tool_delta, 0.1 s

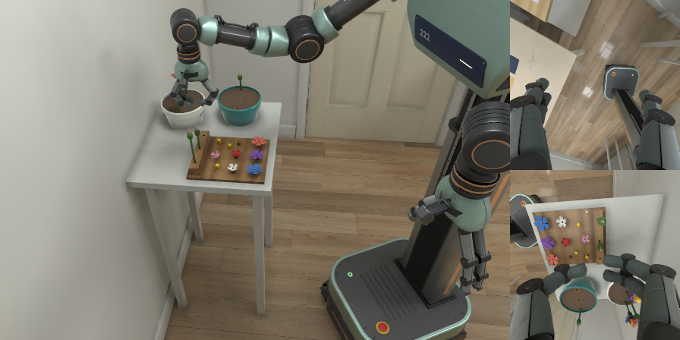R -183 717 1017, 0 100 0, -99 0 12, 20, tips 0 -19 130, 12 18 131, -12 18 131. L 293 594 428, 0 100 0, -34 0 94, 126, tips 0 75 145, 12 -74 147, -12 -74 147. Base. Camera 931, -2 69 72, 100 2 0

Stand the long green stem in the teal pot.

R543512513499500500499t500500500i500500500m500500500 L500500500500500500500 B500500500
